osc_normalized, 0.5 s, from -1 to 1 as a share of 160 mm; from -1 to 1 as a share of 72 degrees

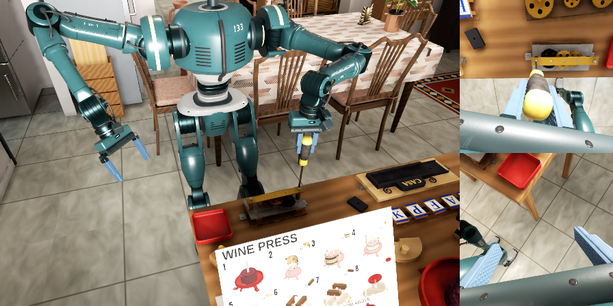R 339 -351 177, 36 36 -86, 71 -70 0, 110. L 488 158 244, 1 0 -100, -23 -97 0, 29. Base. Camera 1154 -261 816, -76 21 -61, 28 96 -1

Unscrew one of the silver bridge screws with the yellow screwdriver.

[0.000, 0.000, 0.000, 0.000, 0.000, 0.000, -1.00, -0.005, -0.001, -0.051, 0.001, -0.006, 0.320, 1.00, 0.000, 0.000, 0.000]
